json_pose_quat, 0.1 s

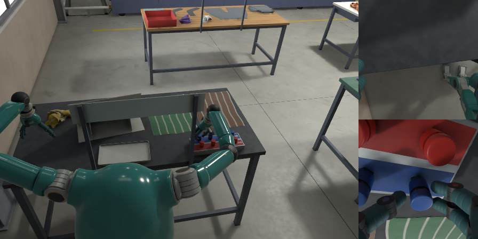R 595 -353 75, 17 23 -96, -47 87 13, 30, tips 0 -23 145, 12 23 146, -12 24 146. L 373 485 266, 13 0 -99, 0 -100 0, 126, tips 0 75 145, 12 -74 147, -12 -74 147. Base. Camera -686 -185 1214, 78 -2 -62, -1 -100 3
{"right": {"position": [0.595, -0.353, 0.075], "rotation": [0.112, -0.233, 0.961, 0.094], "gripper": 0.030, "thumb": [0.000, -0.023, 0.145], "index": [0.012, 0.023, 0.146], "middle": [-0.012, 0.024, 0.146]}, "left": {"position": [0.373, 0.485, 0.266], "rotation": [0.001, 0.998, 0.002, 0.063], "gripper": 0.126, "thumb": [0.000, 0.075, 0.145], "index": [0.012, -0.074, 0.147], "middle": [-0.012, -0.074, 0.147]}, "base": [0.000, 0.000, 0.000]}

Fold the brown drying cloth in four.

{"right": {"rotation": [0.112, -0.233, 0.962, 0.094], "gripper": 0.037, "thumb": [0.000, -0.027, 0.145], "index": [0.012, 0.027, 0.146], "middle": [-0.012, 0.027, 0.146]}}
